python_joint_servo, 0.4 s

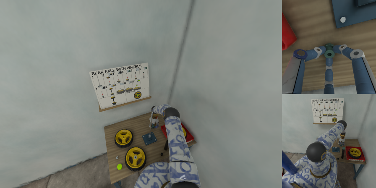R joints 5 82 15 58 -22 43 -54, 635 25 644, -1 0 -100, 38 92 0, 20, tips 0 -17 146, 17 9 147, -16 9 146. Torso joints 536. Base. Camera 26 151 1572, 78 0 -63, 0 -100 0
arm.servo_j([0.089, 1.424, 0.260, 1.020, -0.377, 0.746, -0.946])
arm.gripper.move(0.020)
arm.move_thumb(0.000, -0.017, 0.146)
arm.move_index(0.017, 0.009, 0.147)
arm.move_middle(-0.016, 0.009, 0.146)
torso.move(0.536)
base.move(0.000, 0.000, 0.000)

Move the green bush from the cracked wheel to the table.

arm.servo_j([0.088, 1.423, 0.259, 1.019, -0.377, 0.750, -0.945])
arm.gripper.move(0.051)
arm.move_thumb(0.000, -0.035, 0.147)
arm.move_index(0.030, 0.017, 0.147)
arm.move_middle(-0.030, 0.017, 0.147)
